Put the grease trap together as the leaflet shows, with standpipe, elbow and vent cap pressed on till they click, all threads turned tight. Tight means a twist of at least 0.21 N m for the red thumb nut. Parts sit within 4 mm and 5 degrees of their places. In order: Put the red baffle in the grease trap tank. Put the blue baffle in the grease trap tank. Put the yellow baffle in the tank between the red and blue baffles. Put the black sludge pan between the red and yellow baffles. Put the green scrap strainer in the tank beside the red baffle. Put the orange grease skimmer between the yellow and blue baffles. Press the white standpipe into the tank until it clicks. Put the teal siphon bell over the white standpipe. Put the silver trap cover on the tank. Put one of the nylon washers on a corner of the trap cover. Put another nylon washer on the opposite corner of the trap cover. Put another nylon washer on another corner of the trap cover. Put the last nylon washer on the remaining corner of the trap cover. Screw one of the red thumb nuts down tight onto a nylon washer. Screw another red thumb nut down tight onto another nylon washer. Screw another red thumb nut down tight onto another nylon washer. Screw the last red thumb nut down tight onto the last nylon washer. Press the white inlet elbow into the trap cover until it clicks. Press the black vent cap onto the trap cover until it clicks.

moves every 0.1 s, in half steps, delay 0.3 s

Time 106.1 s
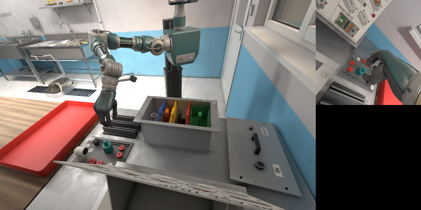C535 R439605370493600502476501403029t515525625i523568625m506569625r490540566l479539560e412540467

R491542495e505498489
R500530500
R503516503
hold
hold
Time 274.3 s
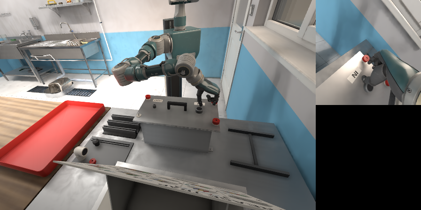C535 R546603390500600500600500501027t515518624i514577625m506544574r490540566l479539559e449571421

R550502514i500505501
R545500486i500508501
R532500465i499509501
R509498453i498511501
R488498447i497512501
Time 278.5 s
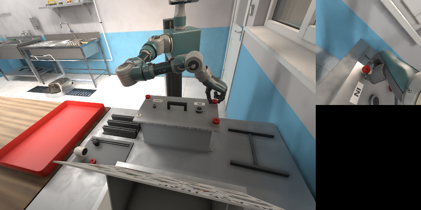C535 R556604393500600500598500479010t511529624i516564625m507544569r490540561l479540555e455571418

R501498502500538500500t512530489i504476490m500500497r500501498
R503498503500536500500t513532487i504473488m500501498r500501499l500501499
R503498505500526500500t515533486i504472487
R501498504500518500500t517534486m500501499r499501499
R501498504502514501500t518533486r499501499
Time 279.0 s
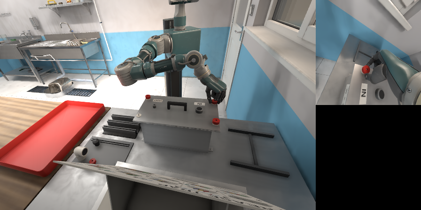C535 R556604393500600500586500449009t508530623i517562625m507544564r490541557l478541552e454571418

R501498502501514502500
R501498502499514502500t519534485i505473488
R501498504500514500500
R501498504500514500500
R503498503500512500500t520534485r500501500
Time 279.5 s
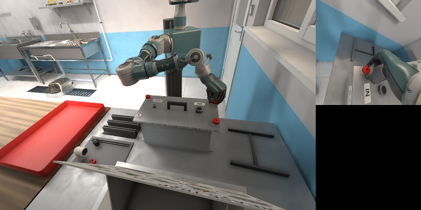C535 R556604393500600500576500435009t507530623i516562624m507545562r490542556l478542551e456570417

R503498503500512500500
R503498503500514500500
R503498505500514500500t521534484
R503498505499514502500
R501498502500500500500
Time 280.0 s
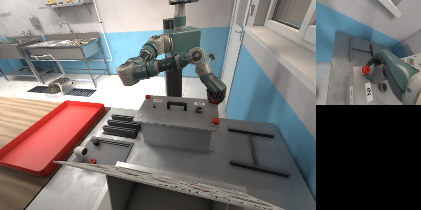C535 R556603392500600500569500427008t507531623i517562625m507545562r490543556l478542551e457571417

Rt522534484i504473488
hold
hold
hold
Rt517533485i504474488
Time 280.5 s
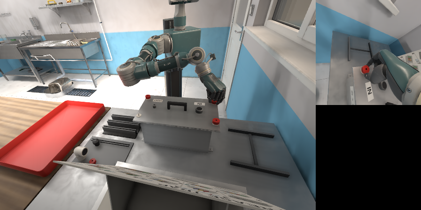C535 R555603392501600500565499424008t510531623i517562625m507545562r490543556l478542551e457571417

R505500505t510517495i501487495
Rt500499500i501500500
Ri501501500
R503496503t501499500i500501500
R501480502t503499500i500502500
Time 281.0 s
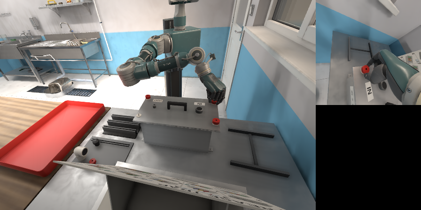C535 R555603392501600500565499424010t509530624i516563624m507545562r490543556l478542551e457571417

R501462502t503499500
R499452502498502501500t504492500i500508500m500499503r500499502l500499502
R494450500t504493500i499507500m500498507r500498504l501498503
R471444494499506504500m500499508r500498507l501498506
R446436485496510505500t503499500m500499507l500499503
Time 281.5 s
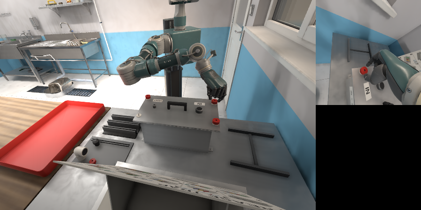C535 R556598392501600500565499424014t510527624i517566625m507545562r490543556l478542551e458569416

R419450478496510507500i499501501m499500505l500500502
R402472473496510507500r500500502l500500502e432480535
R394492469496508507500m500500502r500500502
R393502468496508507500r500500502
R394512469496508507500l501500502
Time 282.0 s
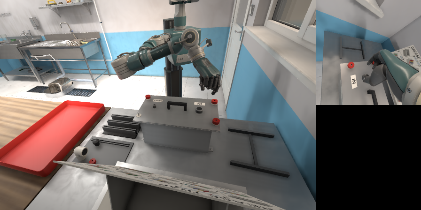C535 R543585388496600497560500420023t515520624i515573625m506543573r490541563l478540556e452562418

R394518469496508507500r500499501
R394520469496508505500
R394520469496508505500
R394518469496508505500
R396518469496506507500
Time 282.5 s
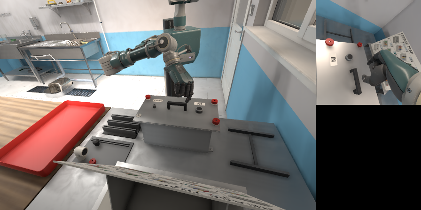C535 R514588379491599494554500416023t515520624i515573626m507543574r490540566l479539559e433562431

R396520469498508508500
R394520469496508505500
R394520469496508505500
R394518469496508505500
R394518469496508507500
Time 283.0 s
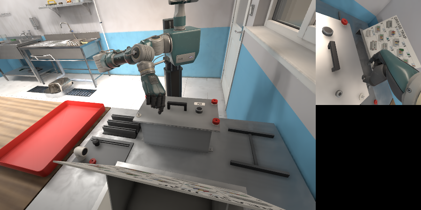C535 R486593370485599493548501412023t515520624i515573626m507543574r490540566l479540559e420563445

R394518469496508507500
R394518469496506505500
R394520469496506505500
R394522469496508507500
R398526470496508507500
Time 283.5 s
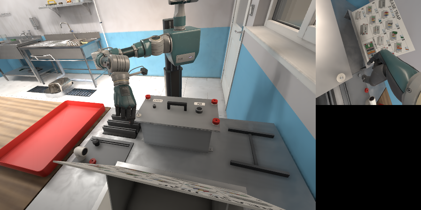C535 R458598362480598492542501409023t515520624i515573626m507543574r490540566l479540559e414562456

R400534470496508507500
R402544471496510507500
R412558474496510507500e502504492
R421570478496510507500
R438584483496508507500
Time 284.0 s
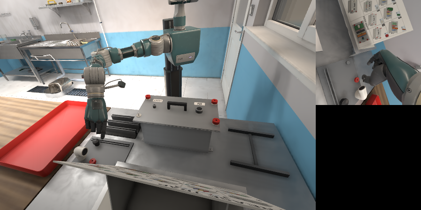C535 R431606353475596491536501407023t515520624i515573626m507543574r490540566l479540559e412562459

R456594488498508508500
R477588494498508506500
R490570497496506505500
R499552502
R501534502
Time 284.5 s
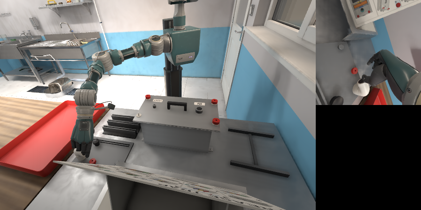C535 R413627347469595491529501404023t515520624i515573626m507543574r490540566l479540559e414565456

R503518503
hold
hold
hold
hold
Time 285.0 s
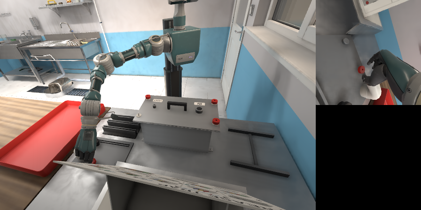C535 R413638347467594490527500404023t515520624i515573626m507543574r490540566l479540559e415569454

R501510502
R501522502t500502501i500496500
R503528505t500504501i500493500
R503522505
R503512503500500500500t500505500i500493500
Rt500506500i500493500
R501498502t500506500i501493500
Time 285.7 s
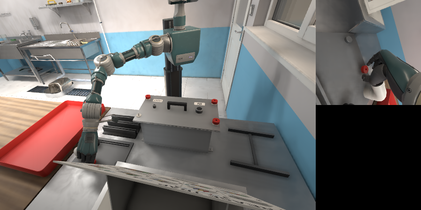C535 R413642347467594491527500404019t515523625i515569626m507543574r490540566l479540559e416570453

Rt500502499i500496499
Rt500507498i501492497m500500499r500500499l500500499
Rt501512497i502488496m500500497r500500497l500500497
Rt501515496i502487496
Rm500500497r500500497
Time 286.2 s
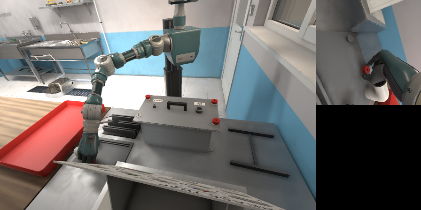C535 R413643347467594491527500404013t515526625i515563626m507543574r490540566l479540559e416571453

Rt502515496i502487496m500500497r500500497l501501498
Ri502486496m500500497l501501498
R503490503500498500500m500500497r500500497l501501498
R503476503m500500497r500501497l500500498
R505452505500492500500
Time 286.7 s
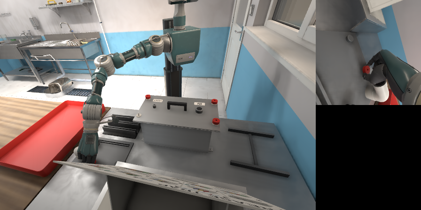C535 R413644347467594491527500404011t515527624i515563626m507543570r490540562l479540556e416571453

R510428509500484500500m500500497r500501497l500500498
R520410518500476500500
R536400527500470500500
R553402535500466500500m500501498r500501499l500501499
R567414543500464500500
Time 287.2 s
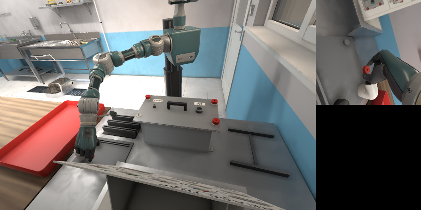C535 R413635347468594489533500406011t515527624i515563626m507544566r490541558l478540553e415568455

R577428550500466500500
R587438555500468500500r500501499l500500499
R592448557502468501500
R594456559502470501500
R596462560500472500500e492494521
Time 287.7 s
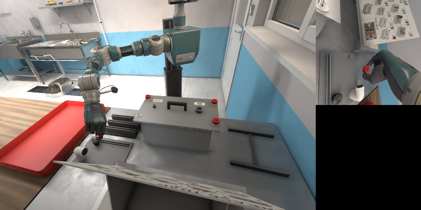C535 R429611357473594479561500421012t515527624i515563626m507545563r490542557l478542552e410560465

R597466562501472498500e493498517
R594468559501472498500e495500511
R588470555501474498500
R575480545502480501500
R551492533502486501500
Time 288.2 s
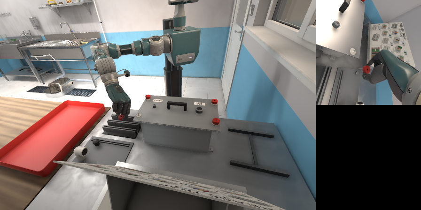C535 R451601371478594473578500437012t515527624i515563626m507545563r490542556l478541551e408558472

R528500518500492500500
R510502509501496498500
hold
hold
hold
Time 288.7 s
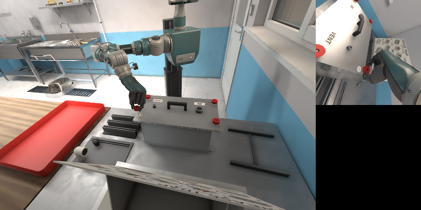C535 R467597380483594470587500451012t515527624i515563626m507545563r490542556l478541551e408557472

R506508500
R509518498502500499500
R508520500
R504516501
R501514502
R501514504
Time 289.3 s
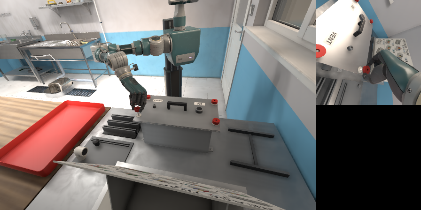C535 R467599380484594471587500451012t515527624i515563626m507545563r490542556l478541551e408558472

hold
R503502503
hold
hold
Rt500507499i501492498
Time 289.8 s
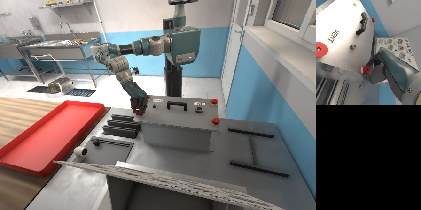C535 R468603380484594471587500451012t515527624i515563626m507545563r490542556l478541551e408558472

R501498502502500501500t500501500i500500501
R500498500512500495500t500499500i500501500
R499500498520500489500t501499500i500501500
R499500498525500484500t501498500i500502499
R499500498527500485500t501497500i500503500
R499498498527500485500t500492499i500510499m500500503r500500503l500499503
R499496498525500486500t500492500i500510500m500499504r500499503
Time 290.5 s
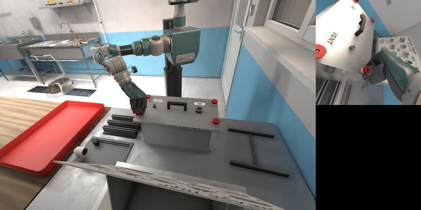C535 R468603380489598481587500451015t515525625i515565626m507545563r490542556l478541551e408559469

R488496505515500492500t500496500i500507499m499500507r500498507l501498506
R478496511t500499500m499500506
R470496504m499500506l500500503
R469498493m500500504r500500502l500500502
R463500498i500497500r500500502
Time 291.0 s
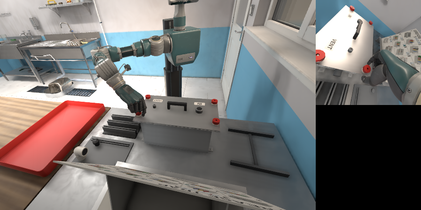C535 R466603380500600500587500452027t515518624i515575625m506544568r490541561l478540555e410561463

R463500513i500495500m500500502l501499502
R476500533r500500502l501500501
R497500543i501494500l501500501
R518498540i502494500l500500501
R537500531502498501500i502497500
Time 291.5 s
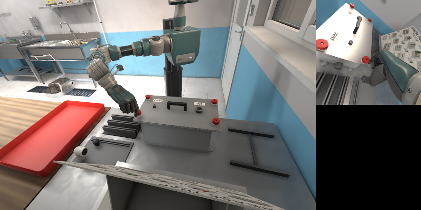C535 R457603381500600500587500451028t515518624i514579625m506544574r490540565l479539559e409559467

R545502508
R542502489i501505501
R529502471i500508501
R511502460i499512501
R489500458i498514501
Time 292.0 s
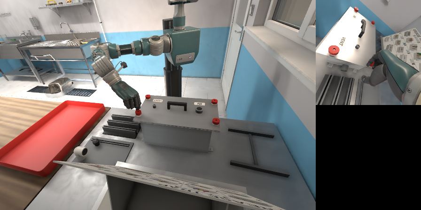C535 R462603387500600500587500451022t515518624i517566624m506544574r490540566l479539560e408557472

R467500462i496512501
R460502489
R467498516i498498500
R482496535i500495500
R499498541i500494499
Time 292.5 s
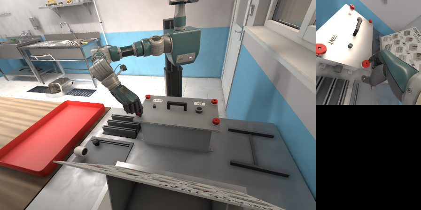C535 R461603379500600501588500452029t515518624i516581626m506544575r490540566l479539560e410560465

R518498540i503492500
R538500535i502495500
R547502511
R543502487
R529502469i500507501
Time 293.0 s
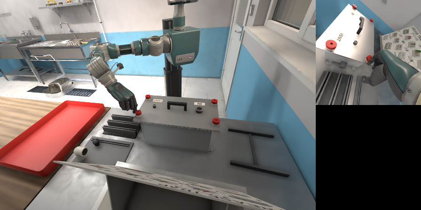C535 R458603387500600500587500450025t515518624i515571625m506544574r490540566l479539560e407557472

R512502458i499511501
R487500457i498513502
R467502462i497512501
R460502487i498502500
R467498514i498498499
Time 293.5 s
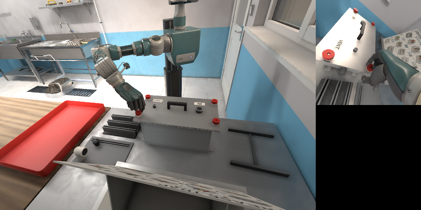C535 R465603383500600501588500452026t515518624i518574625m506544575r490540566l479539560e409560467

R482494535i499496500
R498498543i500495500
R518500540i502493500
R539500533i502495500
R547502511
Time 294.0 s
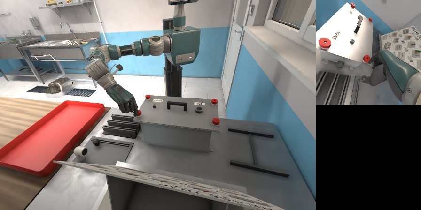C535 R456603382500600500587500451029t515518624i513581625m506544574r490540566l479539560e409559469

R543502487i501504501
R529504469i500508501
R510502457i499511501
R487500457i498512501
R466502466i498507500
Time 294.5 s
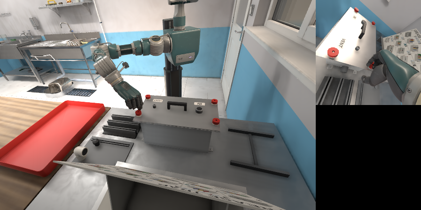C535 R464603387500600500587500452023t515518624i517567625m506544574r490540566l479539560e408558471

R462502494i497501500
R469498516i498499500
R482496535i498497500
R497498541i500495500
R518500540i501493500
